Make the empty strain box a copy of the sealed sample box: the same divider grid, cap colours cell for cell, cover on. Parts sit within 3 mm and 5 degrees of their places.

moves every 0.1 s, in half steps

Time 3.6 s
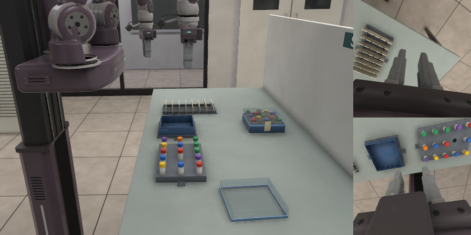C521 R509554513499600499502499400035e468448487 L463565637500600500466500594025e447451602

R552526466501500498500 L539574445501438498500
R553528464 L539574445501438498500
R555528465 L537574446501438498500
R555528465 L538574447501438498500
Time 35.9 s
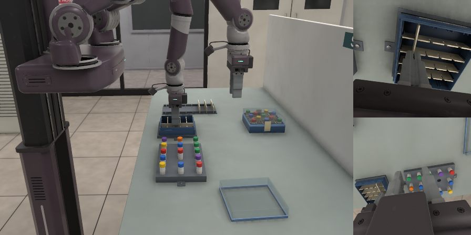C521 R547573491500600500502500400035e496469480 L498615537500600500498500600001e499490537

hold
hold
L498498499500500500515
hold
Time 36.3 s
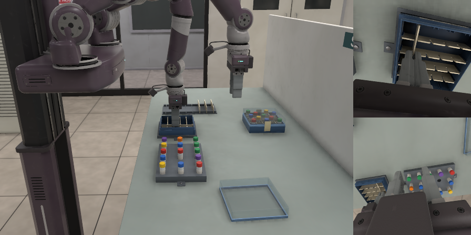C521 R547573491500600500502500400035e496469480 L498617537500600500498500600003e500490537

hold
L497500501
L498496504
L501476507500496500500
L505458518500488500500
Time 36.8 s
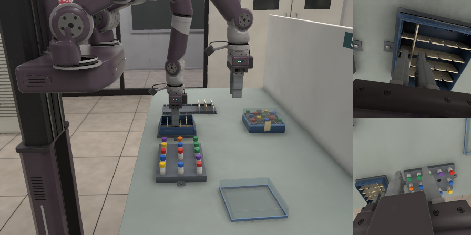C521 R547573491500600500502500400035e496469480 L498615537500600500496500600016e499488538

L518464549500468500500
L531482579500450500500
L537494595500440500500
L538498597503438499500
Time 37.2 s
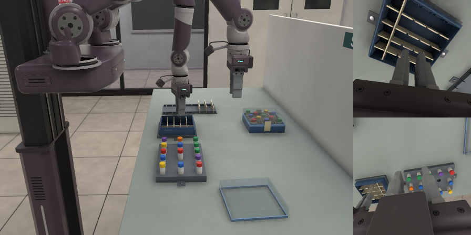C521 R547573491500600500502500400035e496469480 L504610552500600499465501594016e501483553

L536498597502438501500
L537498595500438500500
L535500594501438498500
L533500595501438498500
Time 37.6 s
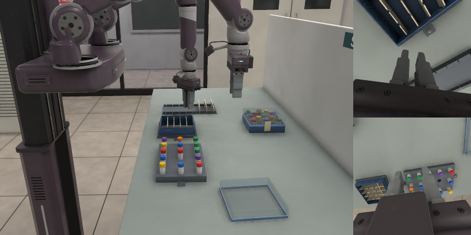C521 R547573491500600500502500400035e496469480 L513610573500600499426500568016e500484572

L534500598503438499500
L537500599503438499500
L538500597502438501500
L535502594502440501500
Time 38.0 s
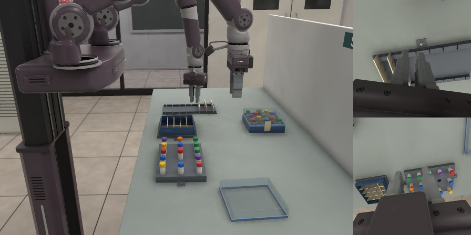C521 R547573491500600500502500400035e496469480 L521610594500600499404500528016e498487587

L529516578503448499500
L522532560503460499500
L512538532503478499500
L505536509
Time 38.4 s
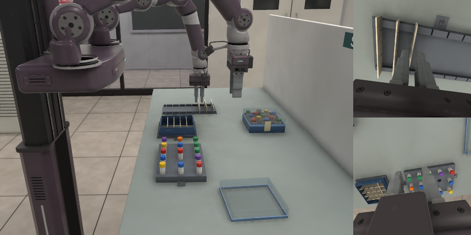C521 R547573491500600500502500400035e496469480 L526616608499600499400499498016e498496594

L500522500
hold
hold
hold
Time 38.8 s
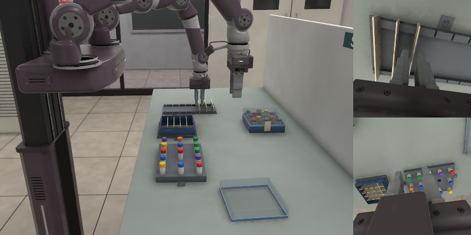C521 R547573491500600500502500400035e496469480 L526619608500600500400500498016e499499595

L499498497500500500484
hold
hold
hold
L496494498
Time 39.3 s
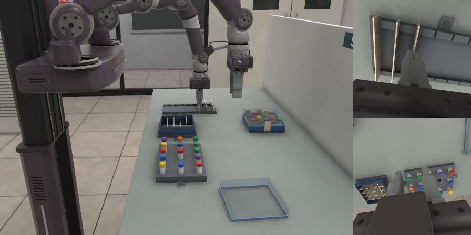C521 R547573491500600500502500400035e496469480 L526619608500600500400500498001e499499595

L496474498
L496450494500504500500
L487440470500520500500
L474444440500538500500
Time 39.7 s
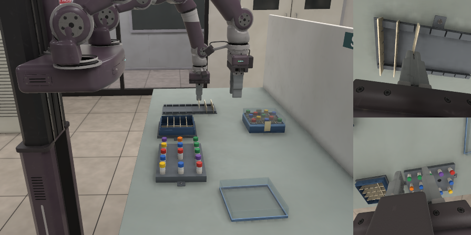C521 R547573491500600500502500400035e496469480 L525610606500600500400500504001e497490593

L463464419500554500500
L457486407500564500500
L455498402497568501500
L455500402497568501500
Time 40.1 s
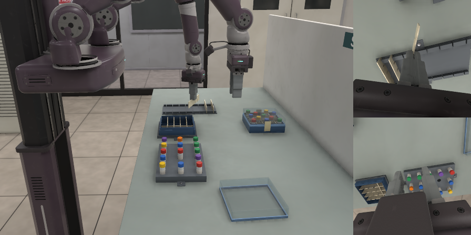C521 R547573491500600500502500400035e496469480 L517606587501600500412500547001e498482581

L455500402499568502500
L454500401500568500500
L454500401500568500500
Re502504501 L454500401500568500500e508498416
